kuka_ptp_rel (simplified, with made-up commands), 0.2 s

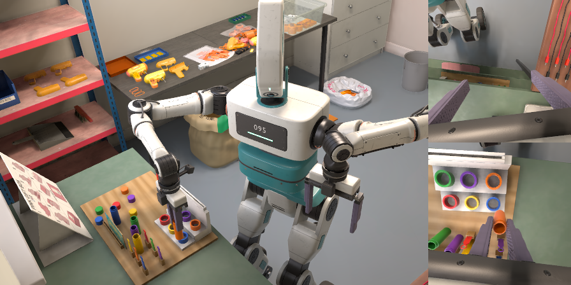R joints 99 35 -99 100 -84 85 -97, 464 -140 136, 1 0 -100, 33 95 1, 27. L joints 9 119 14 128 -53 89 -141, 289 333 284, 0 0 -100, 0 100 0, 128. Torso joints 316. Base. Camera 1161 690 1259, -60 -53 -60, -61 79 -9

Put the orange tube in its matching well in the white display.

R: PTP_REL {A1 2.30, A2 3.23, A3 0.86, A4 9.37, A5 1.60, A6 0.80, A7 9.27}
R: GRIP(21.7)
L: PTP_REL {A1 -0.08, A2 0.06, A3 0.08, A4 -0.07, A5 0.05, A6 0.00, A7 -0.03}
